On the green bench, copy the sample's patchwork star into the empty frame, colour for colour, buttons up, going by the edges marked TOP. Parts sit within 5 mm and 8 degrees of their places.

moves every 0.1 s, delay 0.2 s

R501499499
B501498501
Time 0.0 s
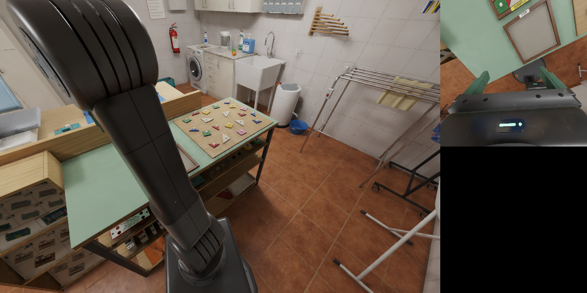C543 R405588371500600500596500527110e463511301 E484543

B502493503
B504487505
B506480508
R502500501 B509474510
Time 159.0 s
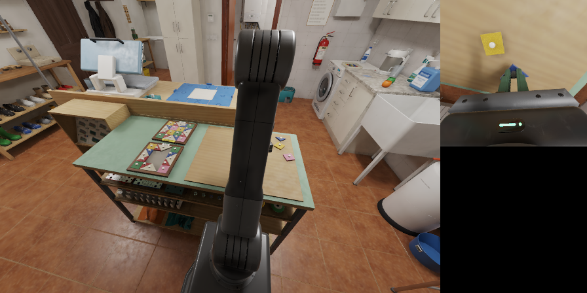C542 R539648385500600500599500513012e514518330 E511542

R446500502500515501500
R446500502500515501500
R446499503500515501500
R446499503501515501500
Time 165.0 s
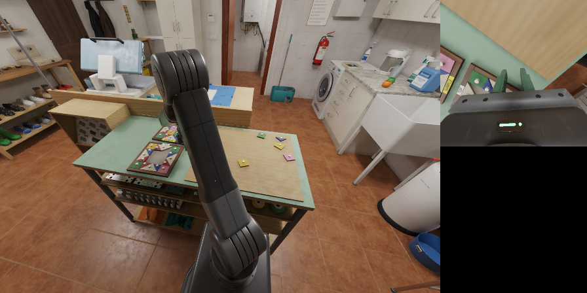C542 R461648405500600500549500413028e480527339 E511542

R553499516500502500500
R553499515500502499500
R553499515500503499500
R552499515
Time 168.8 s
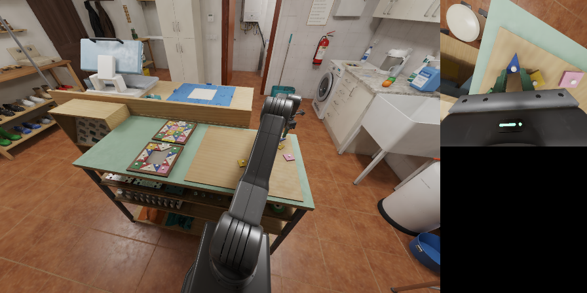C542 R599656448500600500531500405028e549571374 E511542

R499509499
hold
hold
R499499499
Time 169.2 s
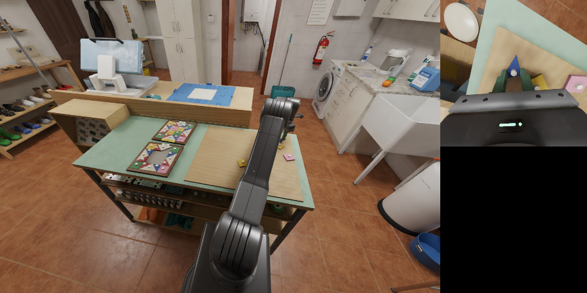C542 R599661448500600500531500405028e549572375 E511542

hold
R499499499500500500472
hold
hold
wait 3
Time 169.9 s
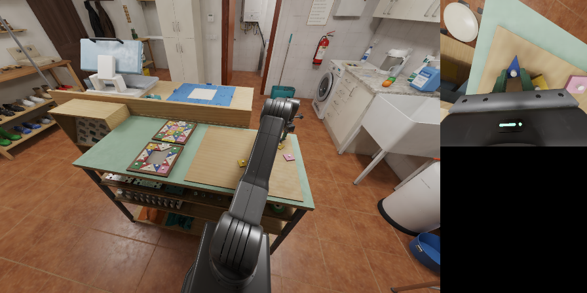C542 R599661448500600500531500405028e549572375 E511542

hold
hold
R498487499
R494475499500499500500
R479470496500498500500
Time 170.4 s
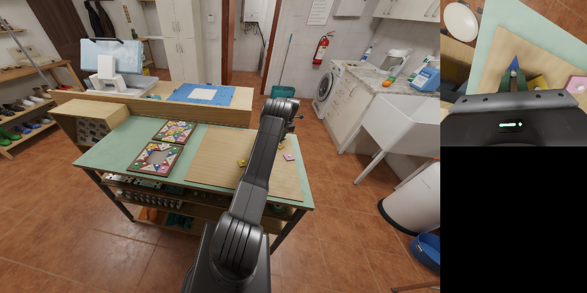C542 R598659448499600500531500405012e549571375 E511542

R462474493500497500500
R451483492500495499500
R447493492500493500500
R445498492500492500500
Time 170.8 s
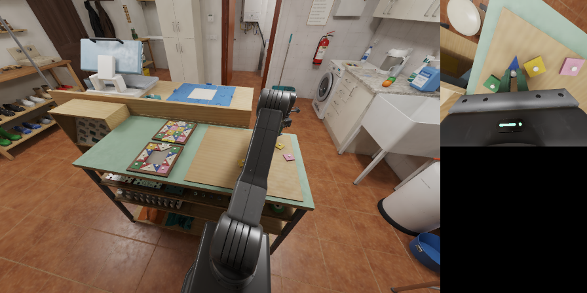C542 R587649447500600501535501406012e543562372 E511542

R445499491499491500500
R445499491499491500500
R446499491500492501500
R446499491500492501500
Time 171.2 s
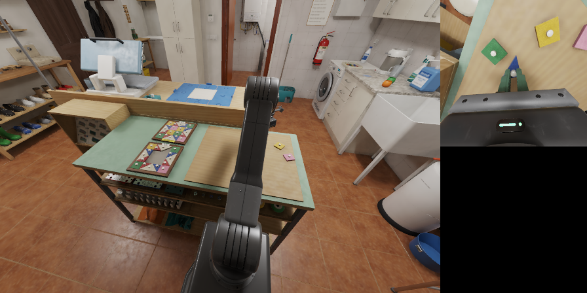C542 R560648443501600500548500412012e527548367 E511542

R446499491500492500500
R445499491500491500500
R445499491500491500500
R446499491500492501500
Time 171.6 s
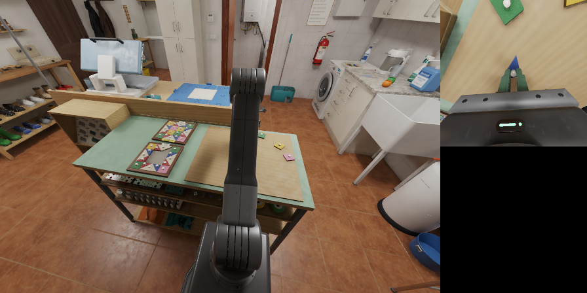C542 R536648439500600500559500419012e515541363 E511542

R447499491500492501500
R447500491500491500500
R446500491500491500500
R446499491500492501500
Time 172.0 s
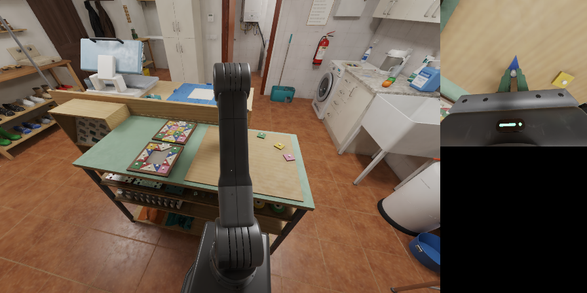C542 R513648436500600500569500428012e503538359 E511542

R446499491500492501500
R446499491500491500500
R447499491500491500500
R447499491500492501500
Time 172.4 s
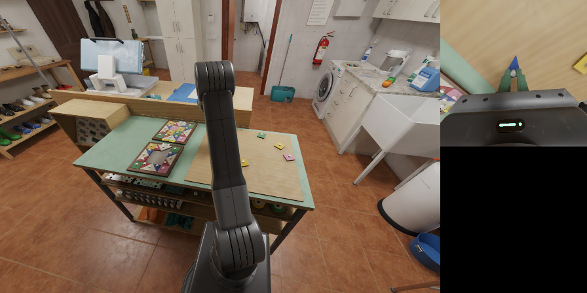C542 R492648433500600500577500436012e494537357 E511542

R447499491500492501500
R447499491500492500500
R447499491500491500500
R447499491500491501500
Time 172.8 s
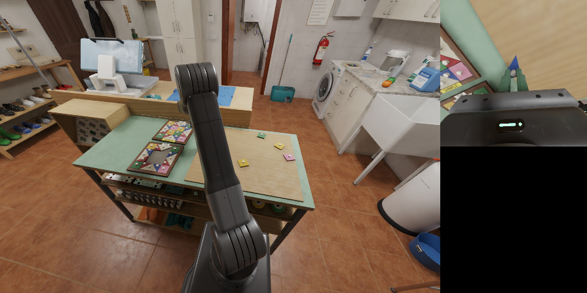C542 R468648429500600500584500446012e483537354 E511542

R447499491500492501500
R447500491500492500500
R447500491500492500500
R447502491500494501500
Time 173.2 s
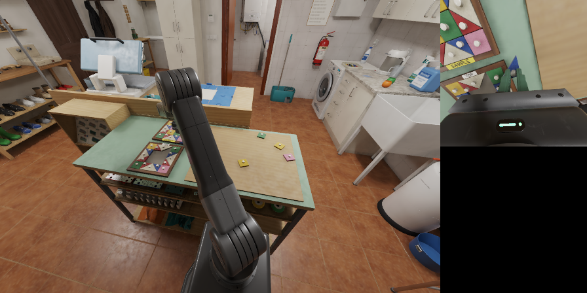C542 R444648426501600500591499458012e471540352 E511542

R451505492500496501500
R465513494
R481517496
R493512498
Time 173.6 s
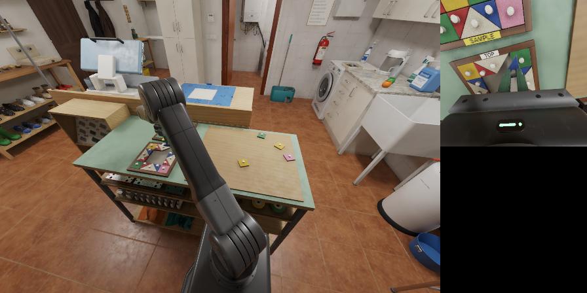C542 R422650423501600500594499465012e460546350 E511542

hold
hold
hold
hold
hold
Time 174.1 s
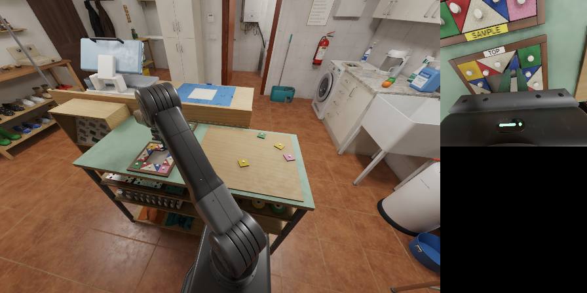C542 R419655422500600500594500465012e456550351 E511542

R502499498
R503499498
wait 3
R500503499500499500500
R499508500
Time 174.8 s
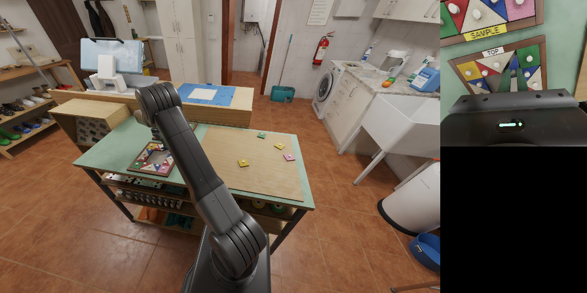C542 R419655422500600500594500465012e456550351 E511542

R499511500
R500510500
R503507500
R505505502
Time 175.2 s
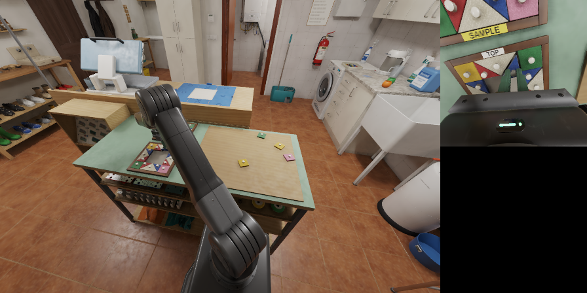C542 R419658423500600499594500466012e455552352 E511542

R504503501
R501502500
R500500499501500500500
hold
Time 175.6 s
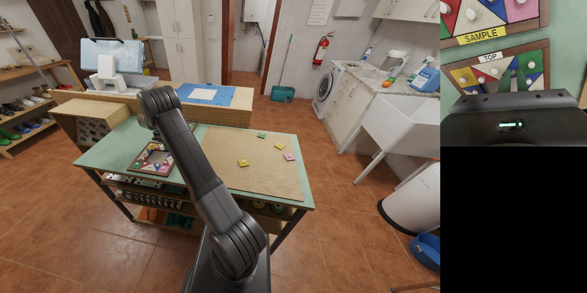C542 R420661423500600499594500466012e455553353 E511542

hold
hold
R501499499500500500516
hold
hold
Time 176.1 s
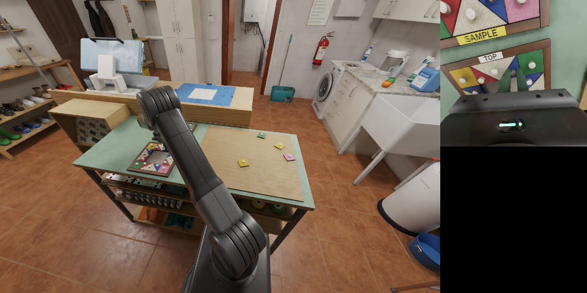C542 R420662423500600500594500466012e455553353 E511542

hold
hold
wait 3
R502487498
R505475498
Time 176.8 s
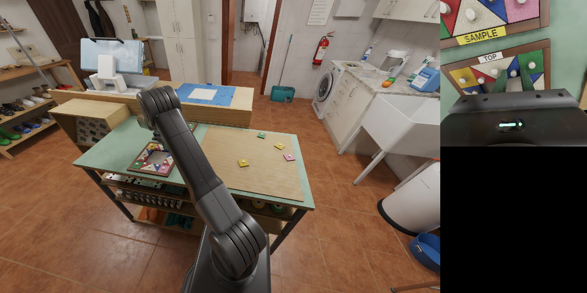C542 R420662423500600500594500466028e455553353 E511542

R517470495500498500500
R532472491500497500500
R543480489500496500500
R549491488500495500500
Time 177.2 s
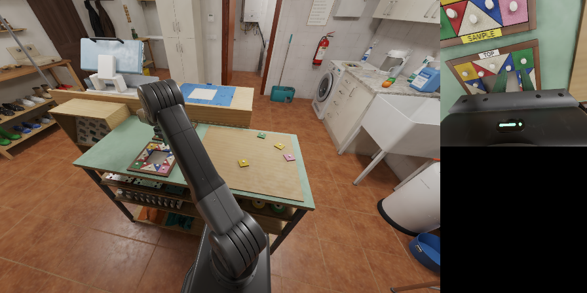C542 R427650422500600500595500468028e461544349 E511542

R550498487500494500500
R550499487500494500500
R551499487500495500500
R551499486500495500500
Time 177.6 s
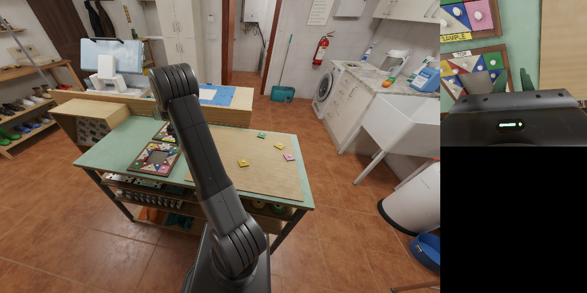C542 R446648417500600500597500476028e470536346 E511542

R551499486500494499500
R551499487500494499500
R551499487500494500500
R551499487499495500500
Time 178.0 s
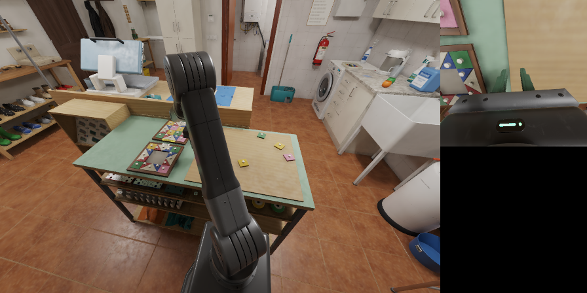C542 R468648412500600500599500484028e481529343 E511542

R551499487500495499500
R551499487500494499500
R550498486500494500500
R550499486500495500500
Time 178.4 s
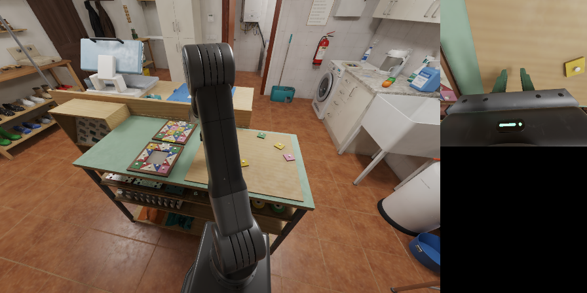C542 R493648406500600500600500494028e494524340 E511542

R551499487500495499500
R551500487500494499500
R550501487500495499500
R546504488500497499500
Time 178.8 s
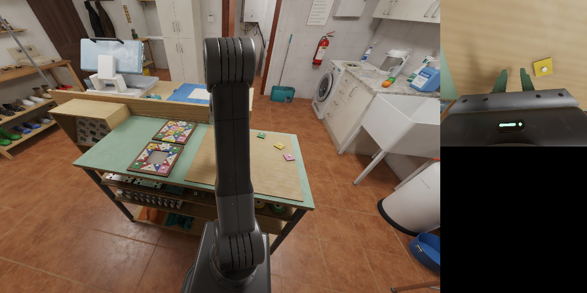C542 R515648400499600500600501503028e505522338 E511542

R534510491500498500500
R521514494
R510509497
R503503498500500499500
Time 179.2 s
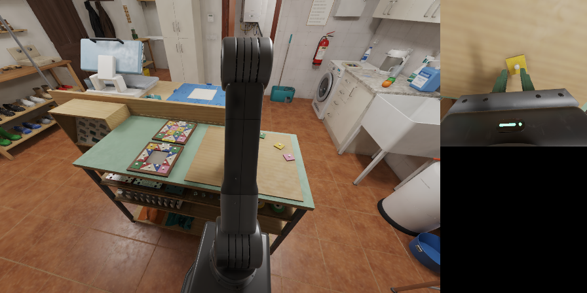C542 R530652396499600500600501506028e512523339 E511542

hold
hold
hold
hold
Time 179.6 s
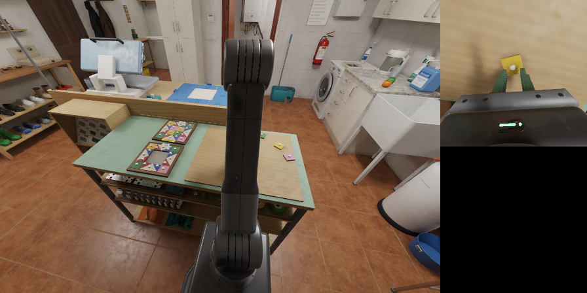C542 R531653396500600500600500506028e512523340 E511542

R499499500
hold
R499500499
hold
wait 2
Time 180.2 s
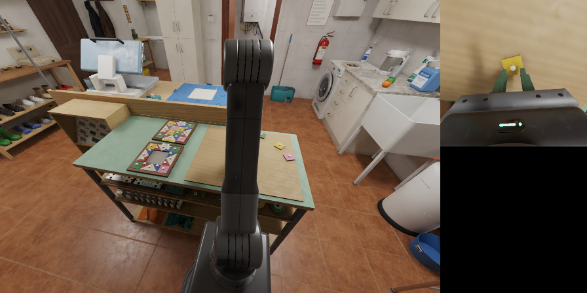C542 R531653396500600500600500506028e512523340 E511542

R500503499
R500507499
R499510499
R499512500
R500511499
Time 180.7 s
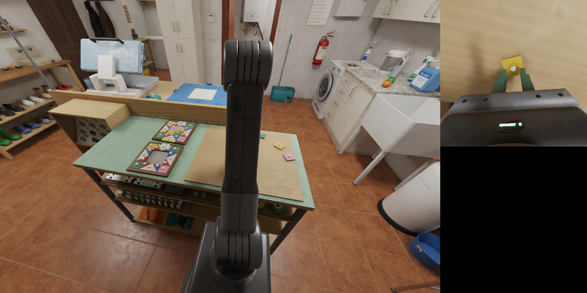C542 R531655396500600500600500506028e512524341 E511542

R500509499
hold
R500501499
hold
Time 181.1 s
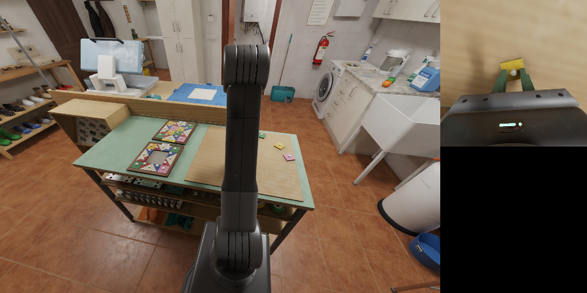C542 R531660396500600500600500506028e512526345 E511542

hold
R500499499500500500472
hold
hold
hold
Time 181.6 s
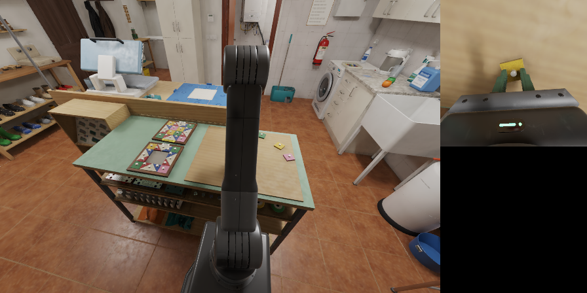C542 R531660396500600500600500506027e512527345 E511542

hold
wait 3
R498487499
R494475499
R479472500500501500500
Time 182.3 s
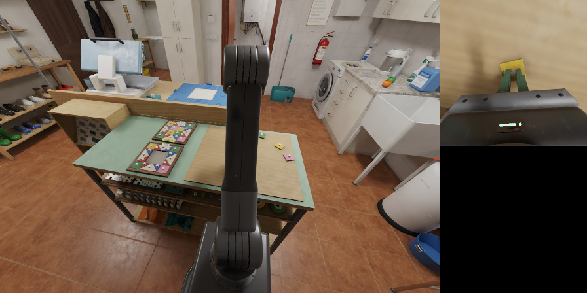C542 R531660396500600500600500506012e512526345 E511542

R464476501500503500500
R453485502500504500500
R448493502500505500500
R446498502500505501500
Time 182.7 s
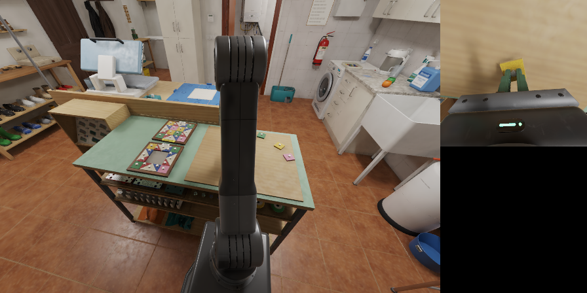C542 R519649397500600500600500503012e507521337 E511542

R446499502500505501500
R447500502500505501500
R447500502500505501500
R446500502500505501500
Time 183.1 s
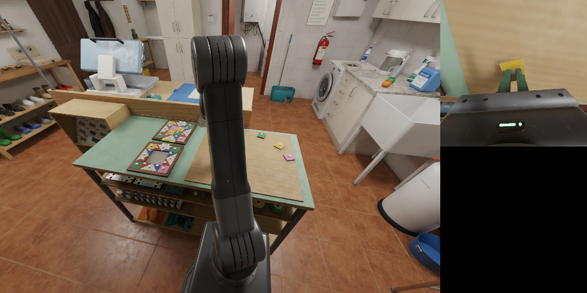C542 R493648398500600500600499494012e494522335 E511542

R446500502500505500500
R447500503501506500500
R447499502501506501500
R447499502500505501500
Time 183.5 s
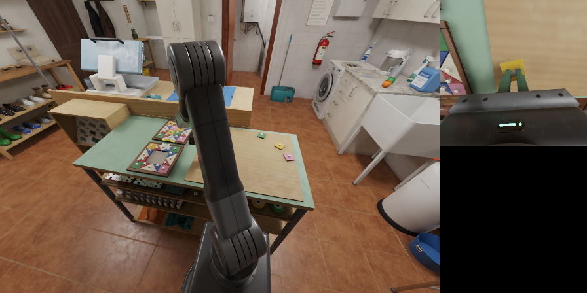C542 R469648400501600500599499486012e483524336 E511542

R448500502500505501500
R448500502500505501500
R447499502500505501500
R447499502500505501500
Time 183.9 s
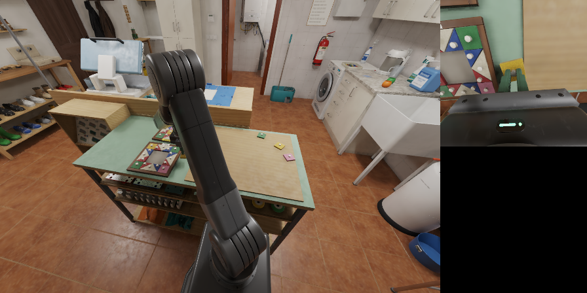C542 R448648401501600500598499479012e475527336 E511542

R448499502500505500500
R448499502500505500500
R447500502501505501500
R448502502501504501500
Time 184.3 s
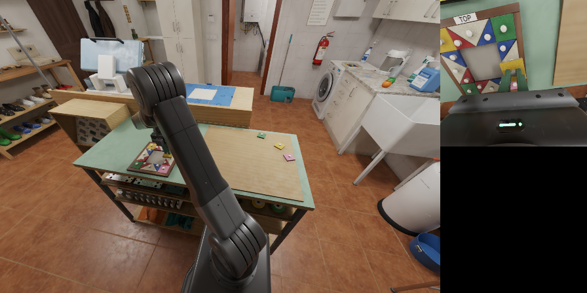C542 R425648402501600500596499471012e463534337 E511542

R452506502500503501500
R466513501500502501500
R481518500
R493512499
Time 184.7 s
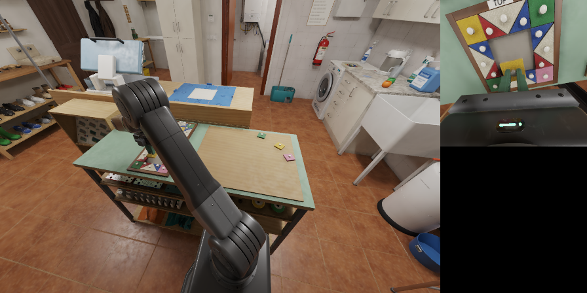C542 R403651404500600500594500466012e451543339 E511542

hold
hold
hold
hold
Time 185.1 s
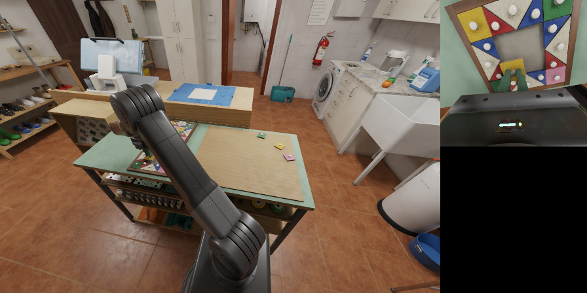C542 R400655404500600500594500466012e447547340 E511542

R501499500
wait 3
R502503500
R502508500
R502511500
R501510499
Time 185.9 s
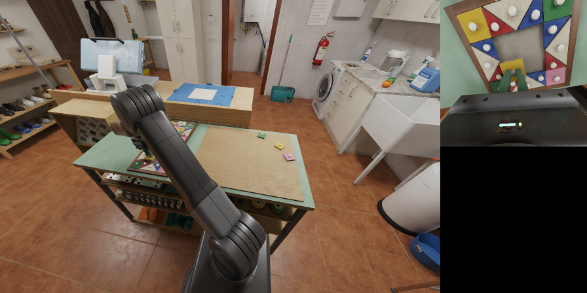C542 R400657404500600500594500466012e447548341 E511542

R500507498
R498505497
R499503497
R500502498
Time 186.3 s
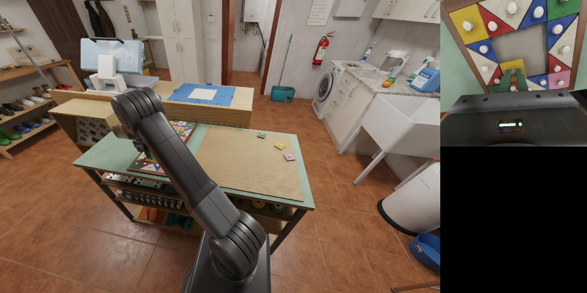C542 R400660404500600500594500466012e446550341 E511542

hold
R501500499
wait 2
R501500499500500499516
hold
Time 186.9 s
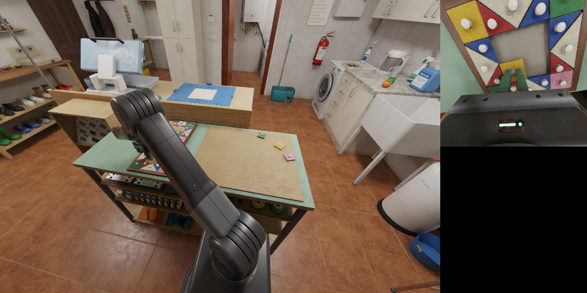C542 R399661403500600500594501466012e445550342 E511542

hold
hold
hold
hold
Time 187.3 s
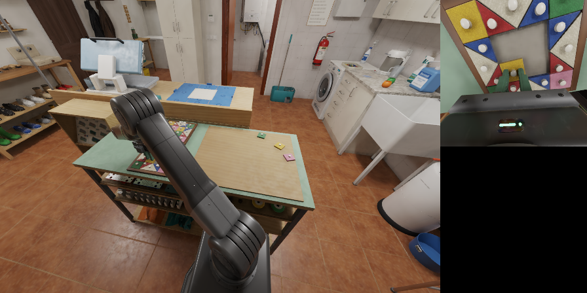C542 R399662403500600500594500465028e445551342 E511542

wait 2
R502486499
R505474501
R518469505
R533472509
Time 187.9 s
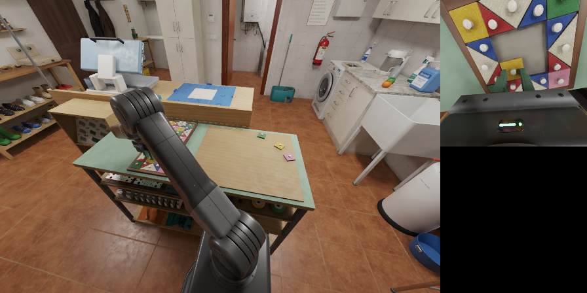C542 R400656404500600500594500466028e447548340 E511542

R544481513
R549492515
R551498516
R552499516500499500500
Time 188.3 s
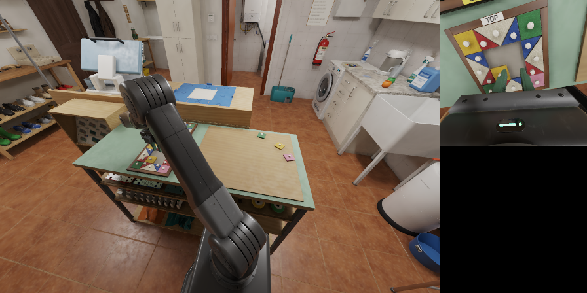C542 R418648409500600500594500466028e458540342 E511542

R552499516
R552499516
R552499515
R552499515500499500500
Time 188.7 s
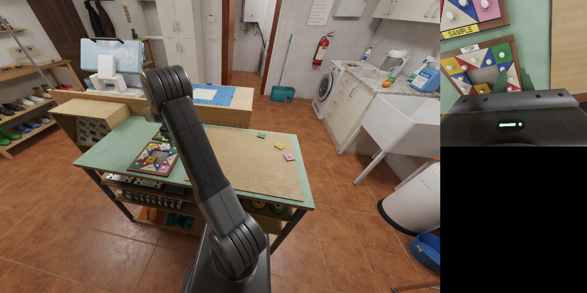C542 R437648416500600500594500466028e466537345 E511542

R551499516
R551499516
R551499516
R552499516501499500500
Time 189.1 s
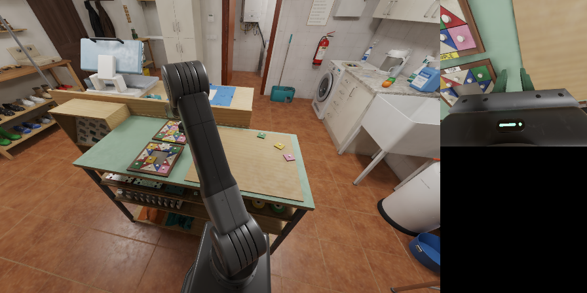C542 R463648424499600500594500467028e479535350 E511542

R552499515
R552499515
R551499516500499499500
R551500516
